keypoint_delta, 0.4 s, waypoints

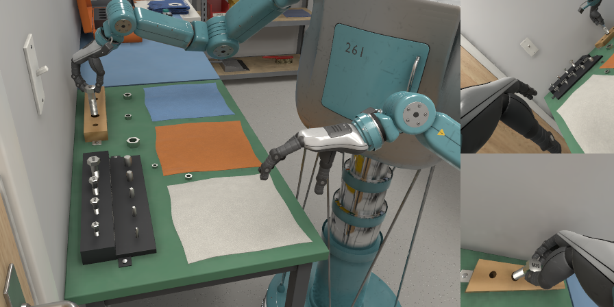R -362 492 1101, 0 100 0, -97 0 26, 24, tips 15 27 124, 20 68 125, 3 66 125. L 128 447 632, -41 91 -6, 90 42 15, 96, tips 15 12 123, 21 -106 124, 4 -106 125. Base. Camera 1430, 2 53 85, 100 -4 0

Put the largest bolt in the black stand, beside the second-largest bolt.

R507481490485501505514500497t502530489i499481494m501490496 L500500500
